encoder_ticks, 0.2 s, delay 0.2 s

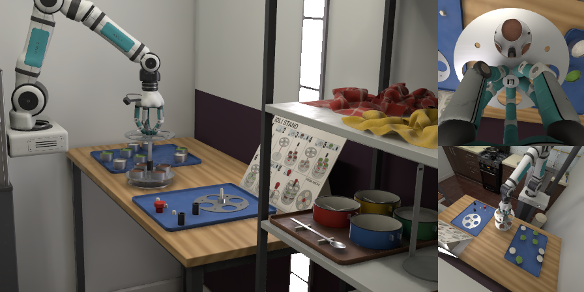R joints 17 7 121 -1 52 -64, 463 -126 206, -1 -1 -100, 68 74 -2, 20, tips 0 -18 147, 17 -6 147, 10 14 146, -10 14 146, -17 -6 147. Torso joints 724. Base. Camera -348 -2233 707, 45 86 -24, 89 -46 2
2241,2128,3426,2035,2644,1322,20,0,-18,147,17,-6,147,10,14,146,-10,14,146,-17,-6,147,724,0,0,2048

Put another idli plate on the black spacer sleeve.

2248,2130,3434,2048,2629,1308,5,0,-3,138,-3,1,134,0,-3,134,-1,-1,136,4,-3,135,724,0,0,2048
